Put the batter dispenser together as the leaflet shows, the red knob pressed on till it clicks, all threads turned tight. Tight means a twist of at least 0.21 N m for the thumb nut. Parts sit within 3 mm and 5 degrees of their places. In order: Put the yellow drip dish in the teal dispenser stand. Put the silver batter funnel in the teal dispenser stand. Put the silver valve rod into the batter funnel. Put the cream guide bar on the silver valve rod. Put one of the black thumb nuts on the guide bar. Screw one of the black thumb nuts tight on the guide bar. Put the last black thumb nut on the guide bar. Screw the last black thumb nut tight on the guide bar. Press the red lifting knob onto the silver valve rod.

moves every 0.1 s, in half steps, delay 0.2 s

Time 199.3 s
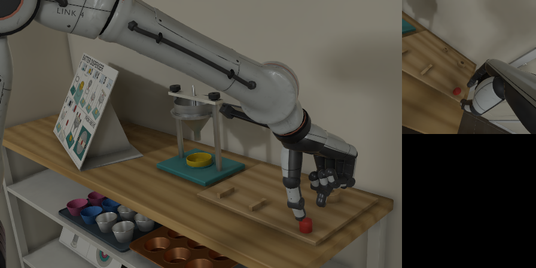C518 R543611467500600500575500566025t521534676i521600678m509561605r486558594l470555584e435500409

R491532525
R492536519
R495534509
R497524502
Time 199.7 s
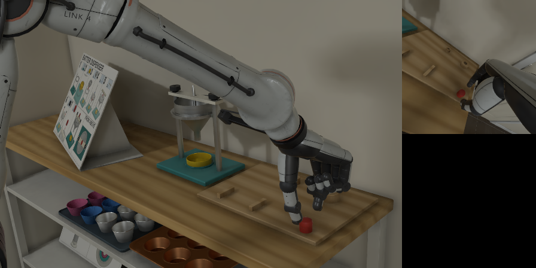C518 R541617472499600500575500566025t521534676i521600678m509561605r486558594l470555584e438501411

R499516498
R499506498
hold
hold
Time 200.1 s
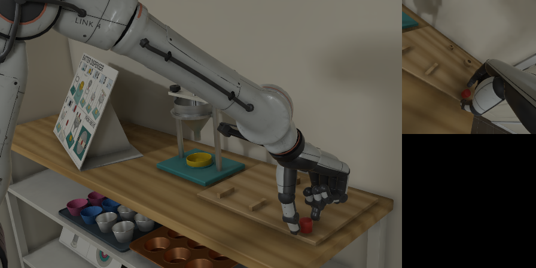C518 R541623473500600500575500566025t521534676i521600678m509561605r486558594l470555584e440502412

Rt500502500i500496500
Rt500505500i500494500
Ri500494500
Rt500504500i500494499
Rt500503500i500494499
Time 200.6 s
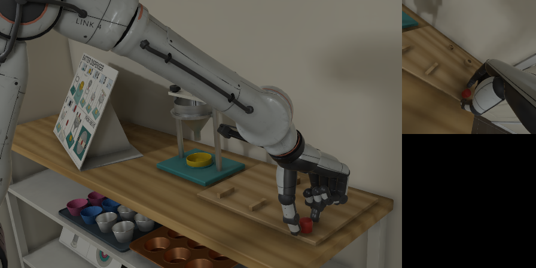C518 R541623473500600500575500566020t521537676i522596678m509561605r486558594l470555584e440502412

Rt500503500i500494500
Rt500504500
Rt500504500i500496500
Rt500499500
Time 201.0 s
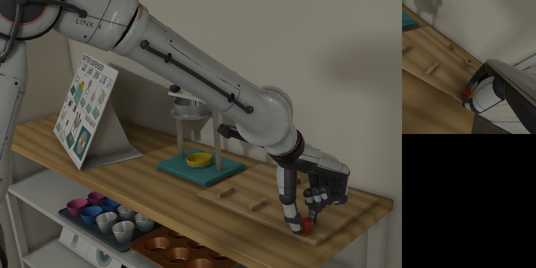C518 R541623473500600500575500566013t521541677i522589678m509561605r486558594l470555584e440502412

Rt501510497i502488496m500500498r500500498l500500499
Rt502522493i504477492m500500496r500500496l500500496
Rt503533489i505470488m500500495r500500496l501501496
Rt503531489m500500495r500500496l501501496
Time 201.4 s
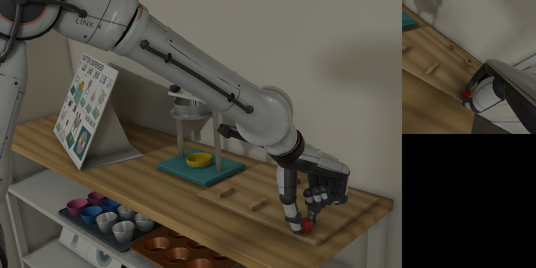C518 R541622473500600500575500566011t521542676i522586678m509561605r486558593l470555584e440502412

Rt503531489m500500495r500500496l501501496
Rm500500496r500501496
Rm500500496r500501496l500501497
Rm500500496r500501496l500501497
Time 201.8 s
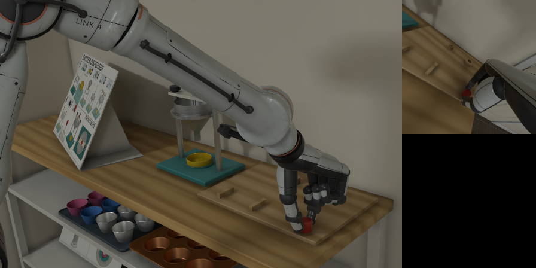C518 R541623473500600500575500566009t521544676i522585677m509562599r486557587l470557579e440502412

R499496498m500500496r500501496l500501497
R499488498m500500496r500501497l500501497
R497474500
R491454507m500501497r499502498l500501499
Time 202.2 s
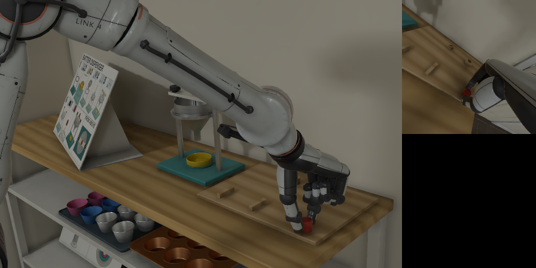C518 R541622473500600500575500566009t521544676i522585678m509562593r486559582l469558574e440502412

R483442521
R473436540500502500500
R462436558500504500500
R453436570500504500500
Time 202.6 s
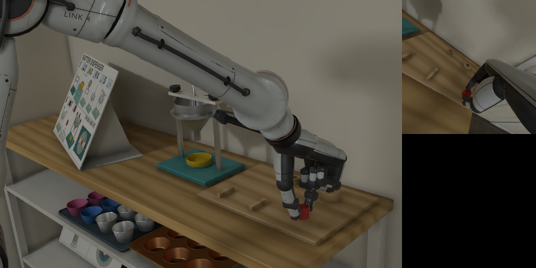C518 R539612476500600501575500566009t521544676i522586678m509563589r486560580l469559572e434500411

R450438575498504501500
R450438575498504501500
R452438574500504500500
R450438575501504502500
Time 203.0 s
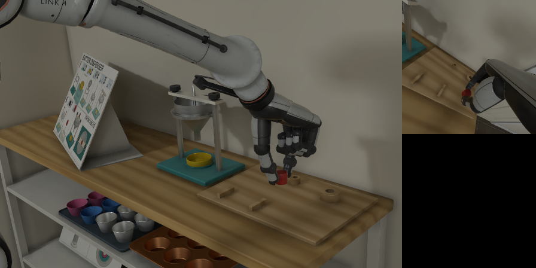C518 R529599492500600500577500563009t521544676i522586678m509563589r485560580l469559572e427498412

R449440574501504502500
R450442575501504502500
R448444577501504502500
R448450579501504502500
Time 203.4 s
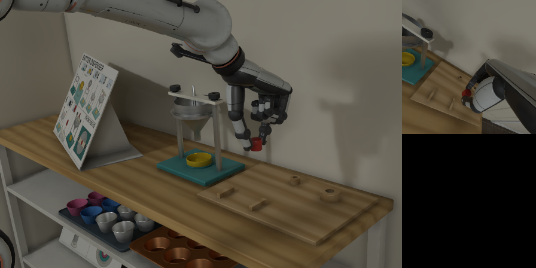C518 R518586508500600500580500561009t521544676i522586678m509563589r485560580l469559572e423498414

R445454582501504502500
R445458582501504502500
R445458582502504499500
R445458582502504499500
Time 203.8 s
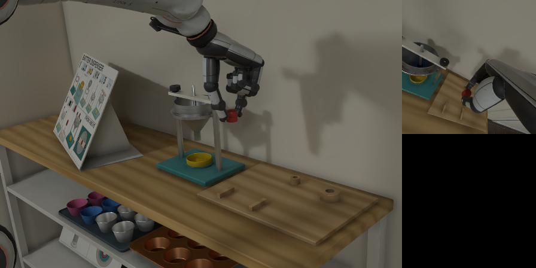C518 R507576526500600500582500558009t521544676i522586678m509563589r485560580l469559572e423499420

R445458582501504502500
R448460579501504502500
R451464577501504502500
R462474561
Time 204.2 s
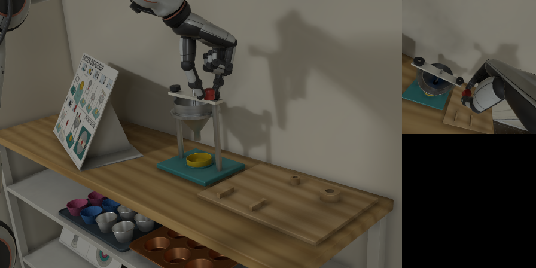C518 R496567545500600500584500554009t521544676i522586678m509563589r485560580l469559572e424503431

R475484543
R489492524
R496498511
R500500503
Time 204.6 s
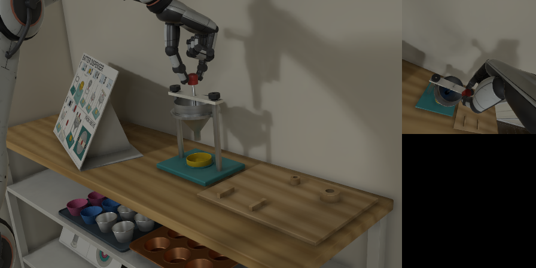C518 R488563557500600500585500553009t521544676i522586678m509563589r485560580l469559572e425507439

hold
hold
hold
hold
hold
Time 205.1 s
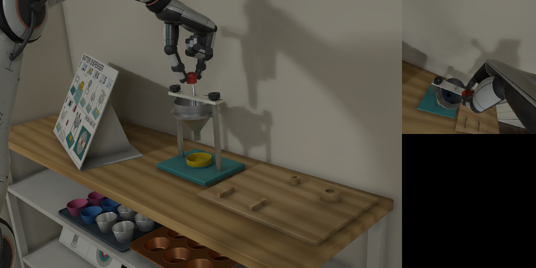C518 R488563558499600500585500553009t521544676i522586678m509563589r485560580l469559572e425507440

R499496496
hold
hold
R498498497500502500500
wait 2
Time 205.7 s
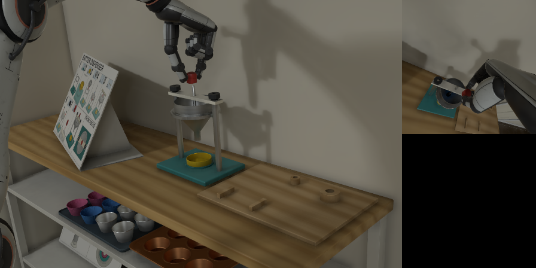C518 R488563558499600500585500553009t521544676i522586678m509563589r485560580l469559572e425507440

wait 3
R500500503
R500500510
R500504523
R499504531502498499500
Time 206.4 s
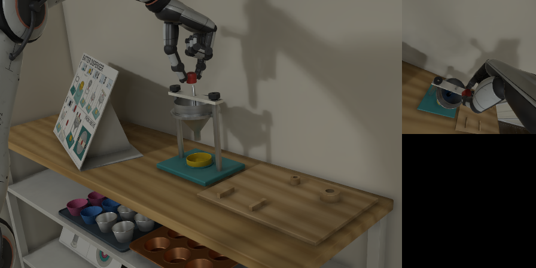C518 R488563559499600500585500553009t521544676i522586678m509563589r485560580l469559572e425508441

R499508531
R501506524
R501506514
hold
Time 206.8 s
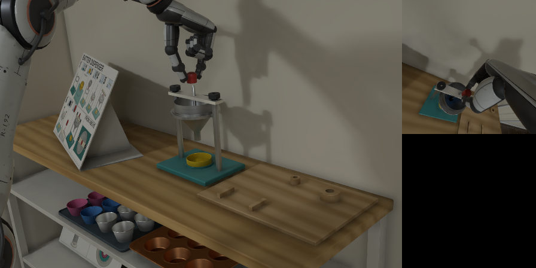C518 R488565566500600500585500553009t521544676i522586678m509563589r485560580l469559572e427512447

R499500498
hold
Rt504530490m500501500r500501499
hold
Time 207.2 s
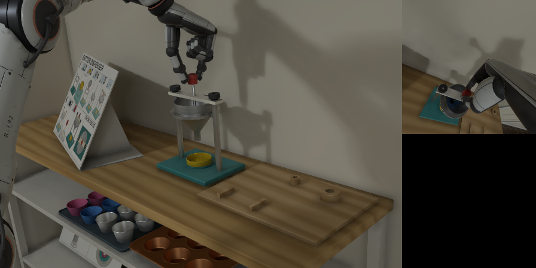C518 R489566567500600501585500553009t521544676i522586678m509563589r485560580l469559572e427513448

hold
R498500497
R498502497
R498504497
R499506496
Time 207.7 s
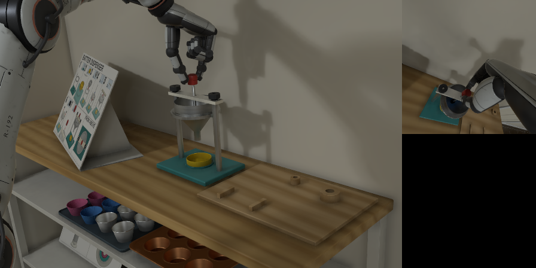C518 R489566567500600501585500553010t522544676i522585678m509564589r486561579l469559572e427512448

R499506496
hold
R499500498
R499502498
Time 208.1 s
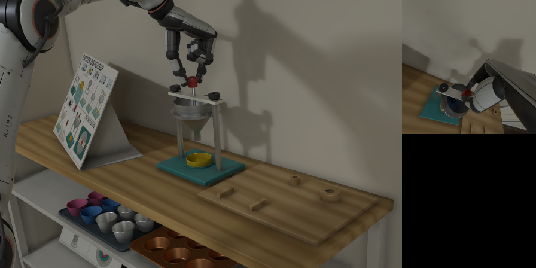C518 R489568567500600501585500553010t521544676i522585678m509564589r486561579l469559572e427512448

hold
R498502497
hold
R498502497
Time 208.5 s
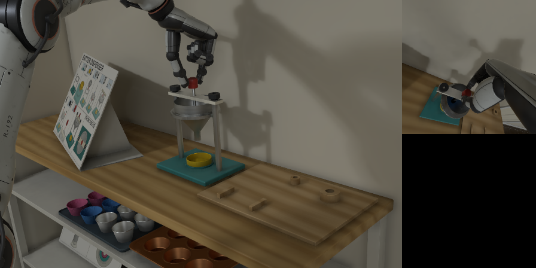C518 R489568567500600501585500553010t521544676i522586678m509564589r486561579l469559572e427512448

hold
R498502497
hold
hold
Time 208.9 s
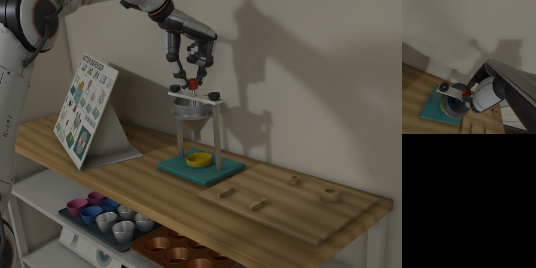C518 R489569567500600501585500553010t521544676i522586678m509564589r486561579l469559572e427512447

hold
R499500496
R500506497
R500510497
R499514498
R498516497
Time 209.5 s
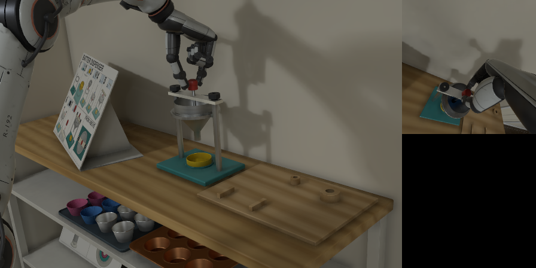C518 R488569567500600501584499553009t521544676i522585678m509564589r486561579l469559572e427512447

hold
R500518497
hold
hold
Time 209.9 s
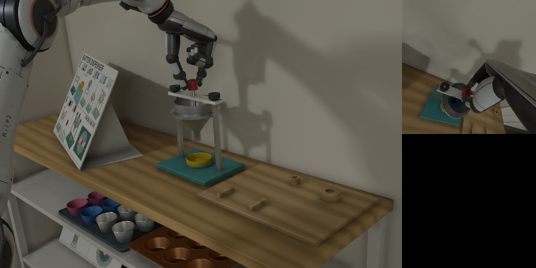C518 R488570567500600502584499553009t521544676i522585677m509564589r486561579l469559572e427512447

hold
hold
R500518497497500500500
hold
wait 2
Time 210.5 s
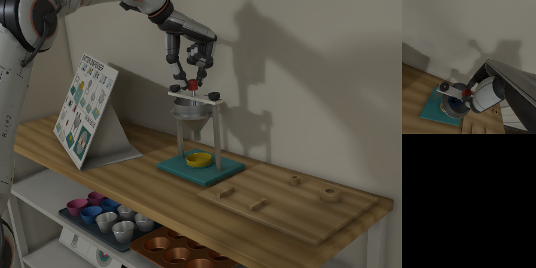C518 R488570567501600501584499554009t522544676i522585677m509564589r486561579l469559572e427512447

R500522497
hold
R500522497
hold
R500524497
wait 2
R499526498
hold
